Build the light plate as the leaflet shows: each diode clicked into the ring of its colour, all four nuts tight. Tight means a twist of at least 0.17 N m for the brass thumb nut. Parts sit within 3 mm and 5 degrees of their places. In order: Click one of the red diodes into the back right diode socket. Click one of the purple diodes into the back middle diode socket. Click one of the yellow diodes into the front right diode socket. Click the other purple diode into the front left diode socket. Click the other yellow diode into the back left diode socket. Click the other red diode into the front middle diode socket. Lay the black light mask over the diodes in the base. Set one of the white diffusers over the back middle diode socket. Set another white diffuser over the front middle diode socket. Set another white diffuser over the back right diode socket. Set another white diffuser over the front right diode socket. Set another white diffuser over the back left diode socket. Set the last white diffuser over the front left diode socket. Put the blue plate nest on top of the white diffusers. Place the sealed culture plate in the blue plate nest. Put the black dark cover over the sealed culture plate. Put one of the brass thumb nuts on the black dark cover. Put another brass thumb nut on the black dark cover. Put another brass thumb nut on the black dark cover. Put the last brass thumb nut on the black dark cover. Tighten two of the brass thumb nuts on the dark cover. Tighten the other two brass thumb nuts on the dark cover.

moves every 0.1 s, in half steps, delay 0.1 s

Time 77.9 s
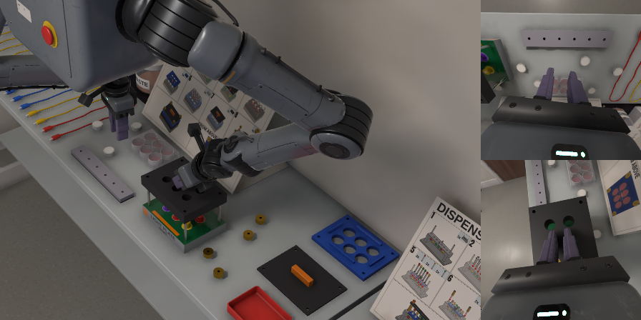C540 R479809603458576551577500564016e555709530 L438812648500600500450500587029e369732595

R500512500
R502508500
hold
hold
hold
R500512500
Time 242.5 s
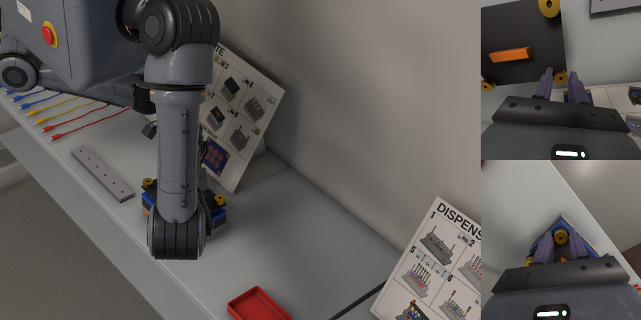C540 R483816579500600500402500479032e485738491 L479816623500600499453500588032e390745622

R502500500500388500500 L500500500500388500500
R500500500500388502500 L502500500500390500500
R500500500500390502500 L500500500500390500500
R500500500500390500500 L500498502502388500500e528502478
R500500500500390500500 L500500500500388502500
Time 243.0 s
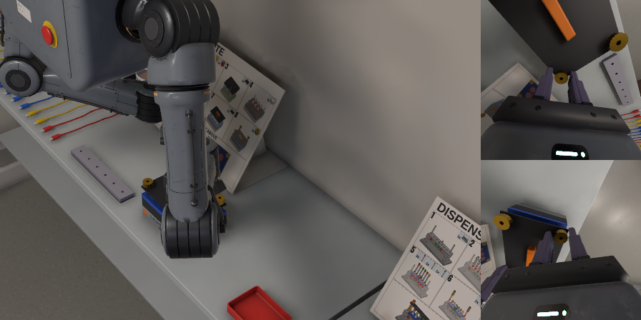C540 R483816579500600500472500404032e492738493 L479816623500600499400500501032e394745618

R500500500500388500500 L502500500500388502500
R498500500500396500468 L500500500502398502468
R500500500498436500500 L498500500502438500500
L498502500500478500500
R496502501500498502500
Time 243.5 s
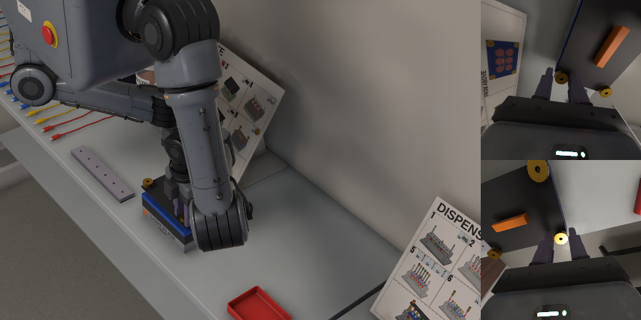C540 R484816579501600500559500419032e502739500 L479816623500600500438500421032e401745609

hold
hold
hold
hold
R500500502500548500500 L502500502500548500500
R500500502500594500500 L502500502500594500500
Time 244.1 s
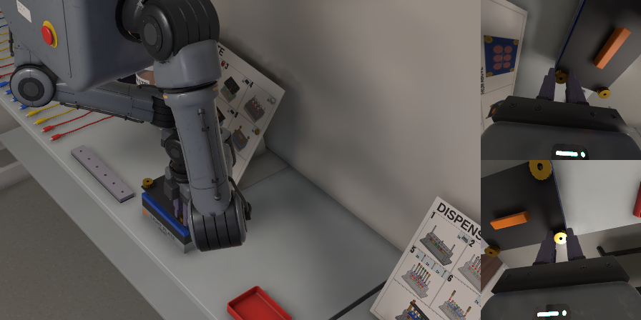C540 R483816579500600500560500420024e502739500 L479816623500600500440500420024e402745609

R500500502500608500500 L502500502500610500500
R500500502500610500500 L500500502500612500500
R500500502500612500500 L500500502500610500500
R500500502500612500500 L500500502500612500500
R500500502500612500500 L502500502500612500500
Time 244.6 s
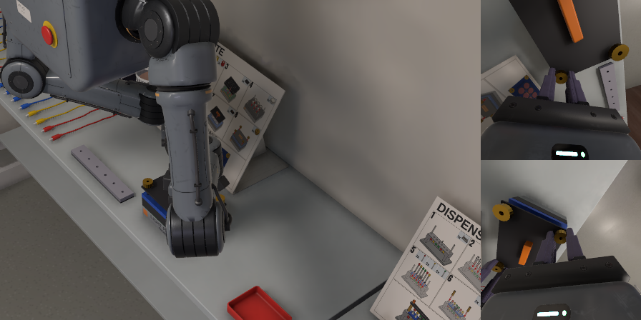C540 R483816579500600500468500405024e492738494 L479816623500600499400500505024e394746618

R500500502500612500500 L502500502502612500500
R500500500500610500500 L502500502500612498500
R500500500500610500500 L502500502500610500500
R500500500500610500500 L502500502500610500500
R500500500500610500500 L502500502500612498500
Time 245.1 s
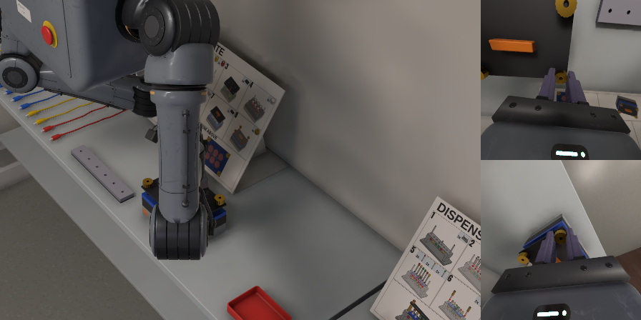C540 R483816579500600500402500481024e486738491 L479816623499600500454500589024e390745622

R500500500500612500500 L502500502500612498500
R500502500500610500500 L502500502500612500500
R500502500500610500500 L502500502500612500500
R500502500500612500500 L502500502500610500500
R500502500500612500500 L502500502500612500500
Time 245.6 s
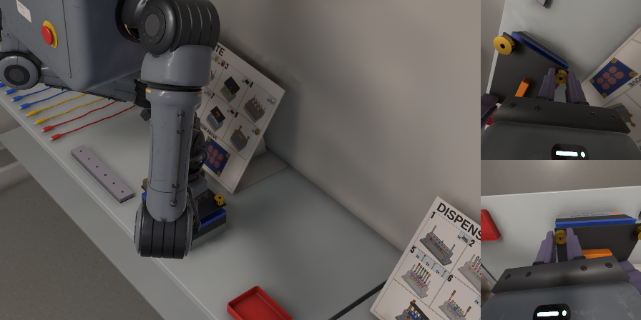C540 R483816579500600500434500575024e479738493 L479816623499600500554500584024e390745625

R500500502500612500500 L502500502500614500500
R500500502500612500500e445504530 L502500502500614498500
R500502502500612500500 L500500502500612498500
R498502502500612498500 L501500504500612500500
R500502502500604498500 L500500502500604500500
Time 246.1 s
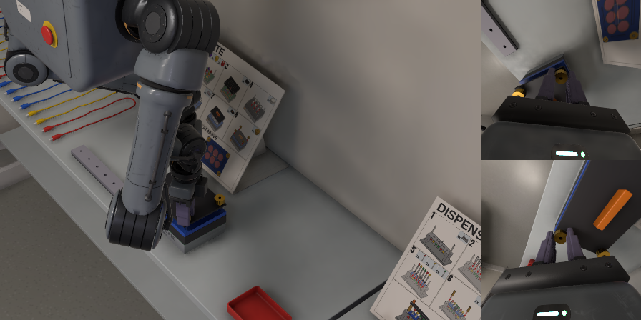C540 R483816579499600500533500594024e465739500 L479816623500600500600500495025e394745629

R498500500500564500500 L502500500500566500500
R500500500500522500500 L502500502500526500500
hold
L500502500
hold
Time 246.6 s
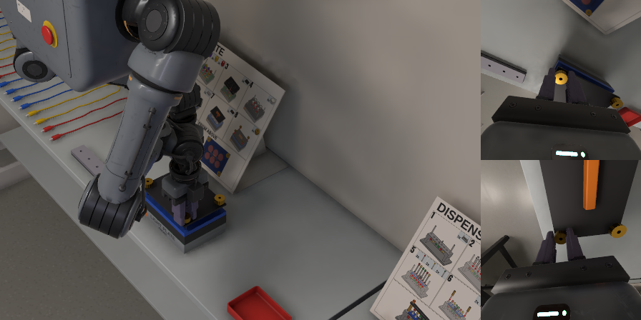C540 R483816579500600500574500568024e455738506 L479816623500600500585500447024e397746633

hold
R502500500500530500500 L500502500500528500500
R502500500500560500500 L500502500500558500500
R500500502500570498500e451486537 L500500502500568500500
R500500500498564498500 L500500500500564500500
R500500500500540500500 L500500500500542502500
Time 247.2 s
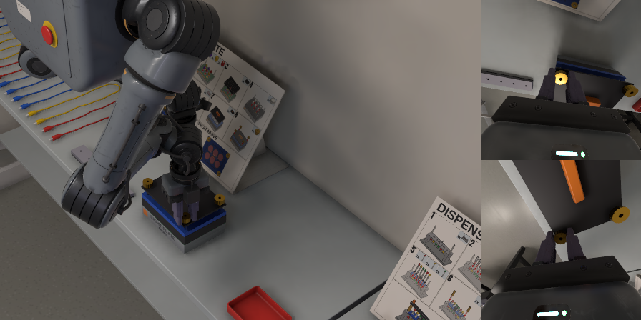C540 R483816579500600500593500538024e447736511 L479816623500600500563500422024e400745637

R500500500500514500500 L500500500498516502500
R500500500
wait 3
L500502500
hold
hold
L500500500
hold
hold
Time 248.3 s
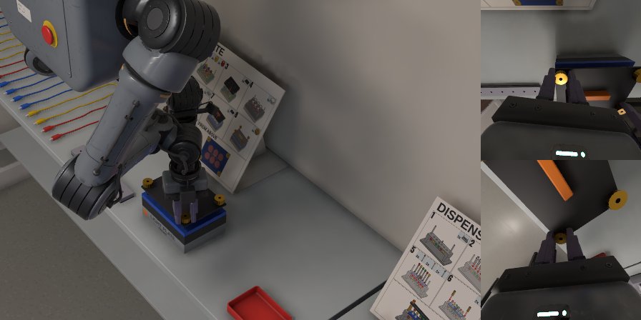C540 R483816579500600500598500521024e444735514 L479816623499600500547500412024e402745639

hold
R500500500500500500515 L500500500500500500514
R500500500500500500512 L500500500500500500512
hold
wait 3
R502490500 L500490500
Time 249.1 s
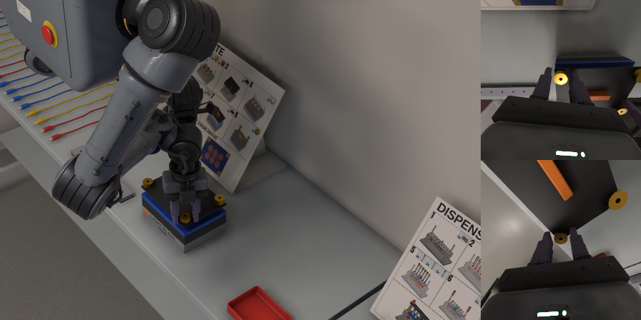C540 R483816579500600500598500521036e444735514 L479816623499600500547500412036e402745639

R504468499 L500468500e488510433
R512456491500492500500e510508510 L492458502500492500500e474508397
R532466477500470500500e504506511 L473468506500470500500e457500415
R548482467500450500500e506506507 L461480517502452500500e445494452
R561494460500440500500e531512483 L453492520502442502500e439490482
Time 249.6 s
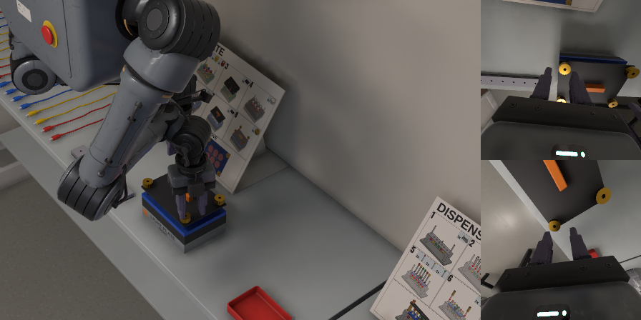C540 R488809575500600500593500536036e446736514 L475809624500600499560499420036e397746622

R566500455498438500500e561516450 L449500519500436500500
R570502452500436500500e564506427 L448502517500434500500
R563506458500442500500e520494449 L447500521502434500500
R546510466500456500500e476488493 L449500519500436500500
R529512482500470500500e461488517 L446502524500436500500
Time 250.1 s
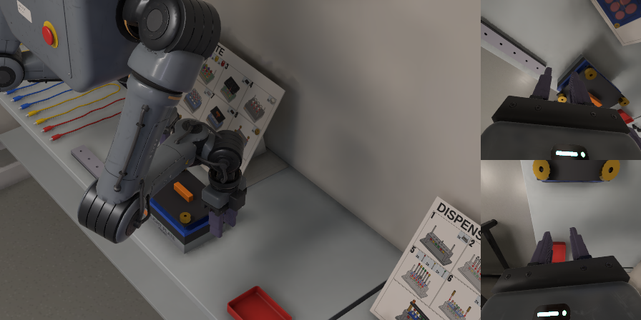C540 R506809563500600500559500580036e456737503 L461808629500600500595500469036e380742619

R514508491500486500500e478492511 L447502521500436500500
R503502497e491498504 L451504519502440500500
L462510512500452500500
L474512512500468500500
L489508504500484500500
